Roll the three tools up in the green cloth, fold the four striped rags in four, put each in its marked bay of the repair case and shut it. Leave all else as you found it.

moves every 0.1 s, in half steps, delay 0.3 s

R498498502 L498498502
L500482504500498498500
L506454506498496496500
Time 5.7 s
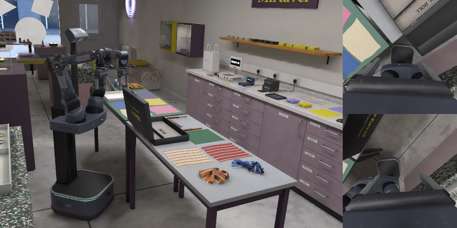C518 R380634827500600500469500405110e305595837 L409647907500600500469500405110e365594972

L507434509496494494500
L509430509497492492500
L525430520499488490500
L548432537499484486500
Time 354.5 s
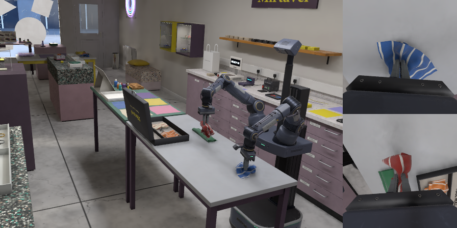C518 R568692807500600501403500474009e606625875 L619724699496600507482493598003e684628724

hold
hold
L500498504
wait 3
L502498500502500500537
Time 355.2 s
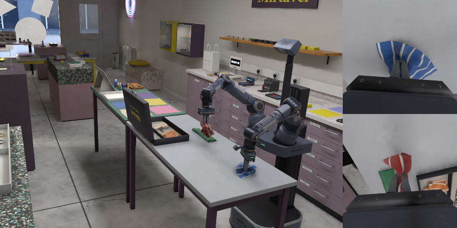C518 R568692807500600501403500474009e606625875 L619724699496600507482492598003e684629724

hold
L500498502500500500500
hold
hold
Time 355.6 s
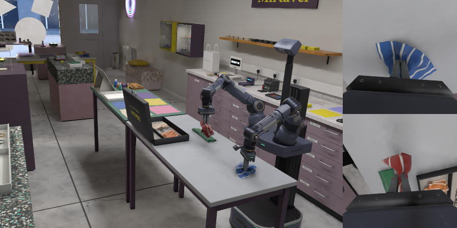C518 R568692807500600501403500474009e606625875 L619724699496600508482491598003e684629724

hold
hold
hold
hold
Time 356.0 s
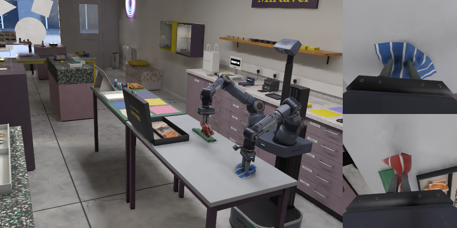C518 R568692807500600501403500474009e606625875 L618724699496600508482492598040e684629724

L502476502494500498500
L500450504490498495500
L493426514488490495500
L484420523490482495500
L476416534494474496500
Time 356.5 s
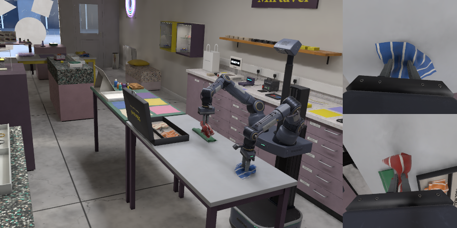C518 R568692807500600501403500474009e606625875 L618721699497600505482494598040e684628725

L473422538498470498500
L478438533500474500500
L484456523500482500500
L493478514
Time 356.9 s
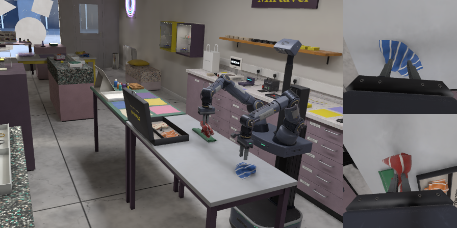C518 R568692807500600501403500474009e606625875 L615707703500600500470500596040e683620732

hold
hold
hold
hold
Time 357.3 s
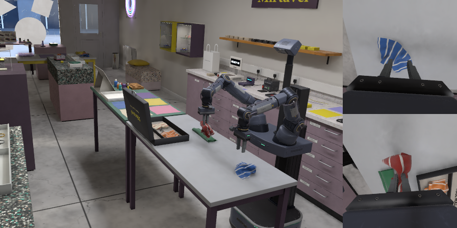C518 R568692807500600501403500474009e606625875 L611697709500600500458501591040e682617736

hold
B501497500
B506488500
L500498502500498500500 B512476500
B518464500
L498498506500500500500 B524454500
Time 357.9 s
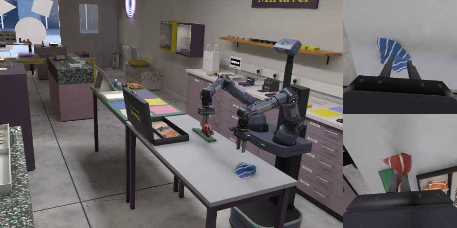C518 R568692807500600501403500474009e606625875 L611697709500600500458500591040e682617736

R500500504498498500500 B527448501
B528446501
R504498500500500500500 B527446500
B526448500
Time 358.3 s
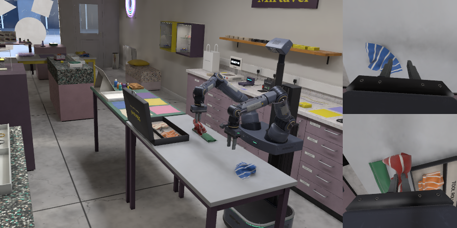C518 R553692819500600500403500474009e594625885 L596697721500600500457500590040e669617746

B523454500
B519463500
R506496498 B513474500
B506487500
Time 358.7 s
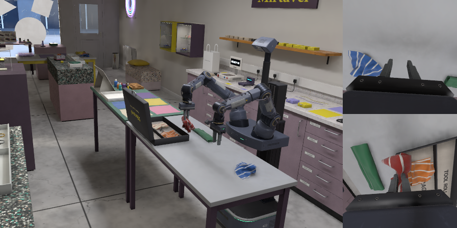C518 R533692834500600500404500474009e573625900 L576697736500600500457500590040e649617761

hold
hold
hold
hold
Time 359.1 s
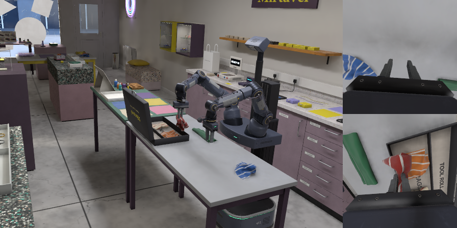C518 R524692841500600500404500474009e563625909 L568697743500600500457500590040e639617770

hold
hold
hold
hold
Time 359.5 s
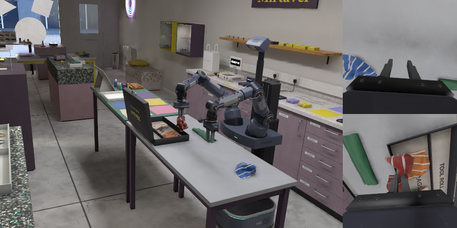C518 R525692840500600500404500474007e563625908 L568697742500600500457500590040e639617769

hold
hold
hold
hold
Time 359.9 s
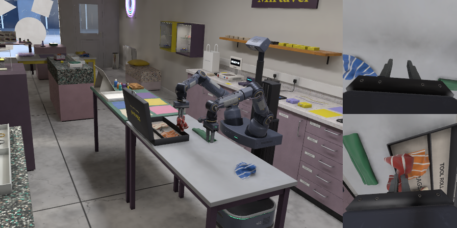C518 R525692840500600500404500474007e563625908 L568697742500600500457500590040e639617770

hold
hold
hold
R493498510500492500500
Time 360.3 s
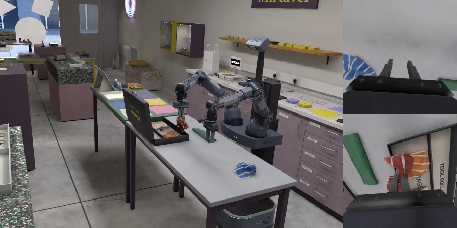C518 R525692840500600500404500474007e563625908 L568697742500600500457500590040e639617770

R485498517500480500500
R476500524500472500500
R474500526500466500500
R472498530500464500500
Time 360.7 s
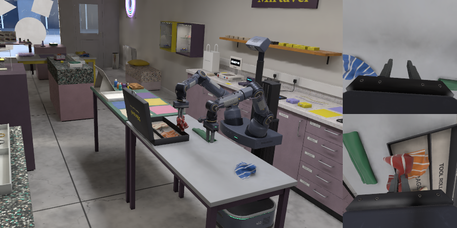C518 R524692841500600500405500470007e563625909 L569697742500600500457500590040e639617770

R472498530500464500500
R470498532500462500500
R470498530500462500500
R470498530500462502500
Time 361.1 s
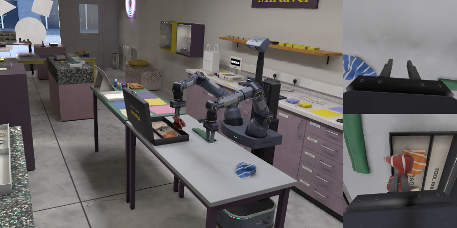C518 R518692847500600500415500447007e562627911 L568697742500600500457500590040e639617770

R472500530500464502500
R472500532500464500500
R472500530502464500500
R472500532502462500500
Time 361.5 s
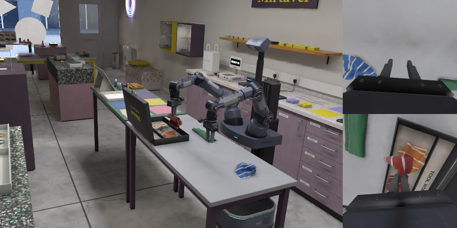C518 R511692853500600500433500426007e560629914 L568697742500600500457500590040e639617770

R474500532502462500500e486522505
R474500532504462500500
R474500530504462500500
R476502532504462500500
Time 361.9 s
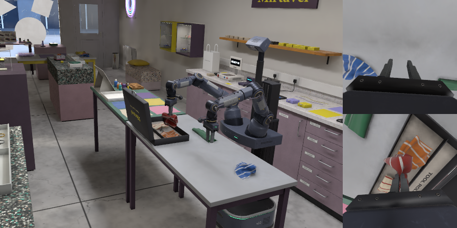C518 R506692859500600501452501412003e559632916 L568697742500600500457500590040e639617770

R476502534504462500500
R476500532506462500500
R476500532506464500500
R478502535506464500500
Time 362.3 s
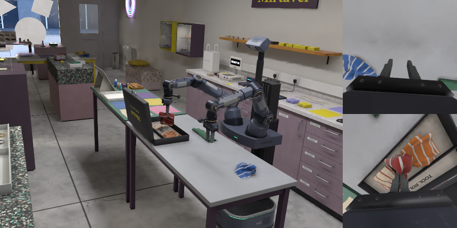C518 R499693866499600504481504402003e557635918 L568697742500600500457500590040e639617770

R478504535506464500500
R478502535506462500500
R478502531506462500500
R480502529506466500500
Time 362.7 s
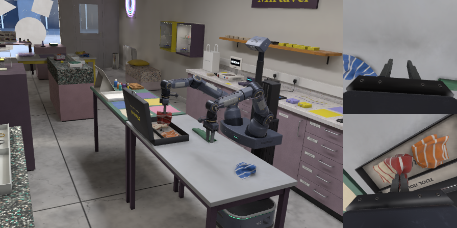C518 R494693873498600508508508401003e556637918 L568697742500600500457500590040e639617770

R484502525506472500500
R487500521504478502500
R489498517502482502500
R495498512502490500500
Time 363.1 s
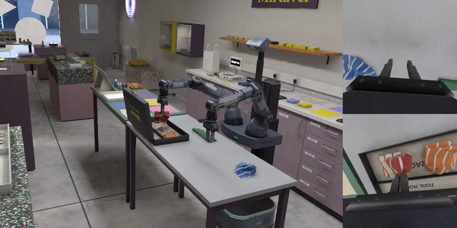C518 R489694879496599511533512406003e556639919 L568697742500600500457500590040e639617770

hold
hold
hold
hold
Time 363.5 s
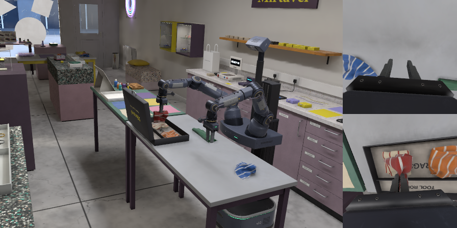C518 R487694883494599513542514410003e555639920 L568697742500600500457500590040e639617770

hold
hold
hold
hold
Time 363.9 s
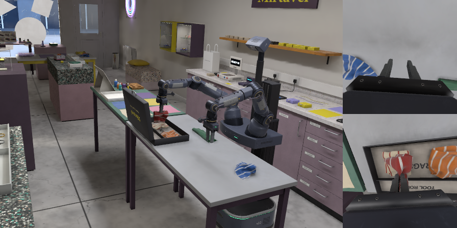C518 R487694882494599513542514410003e555639919 L568697742500600500457500590040e639617770

hold
R504504494506498504500
R507508490514498507500
R511512485523500512500
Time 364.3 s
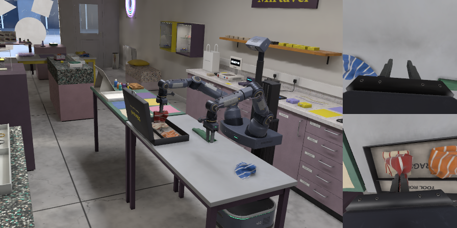C518 R487694882494599513542514410003e555639919 L568697742500600500457500590040e639617770

R511514481527500514500e496502466
R511518479529500514500
R513522479527500512500
R513524479523500512500
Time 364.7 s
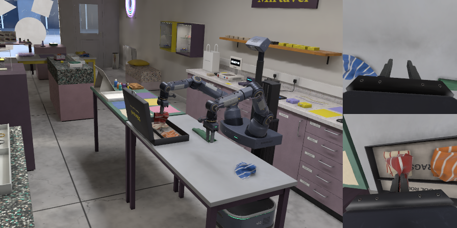C518 R488697880488596525541527413003e556638917 L568697742500600500457500590040e639617770

R513524479517500509500
R513526479514500507500
R513528479510500505500
R513530479506500502500
